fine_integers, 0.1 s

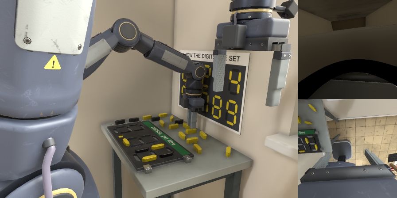R 422 -170 277, 0 0 -100, 0 -100 0, 110. L 632 239 35, -1 0 -100, -23 -97 0, 22. Base. Camera 102 -439 360, 42 87 -25, 90 -44 0
42222,-17002,27723,31413,2,-23,11000,63186,23936,3532,31194,-3591,-106,2192,0,0,0

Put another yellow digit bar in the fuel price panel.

42209,-16999,27729,31417,2,-16,11000,63195,24070,3151,31234,-3525,64,2192,1,25,-6
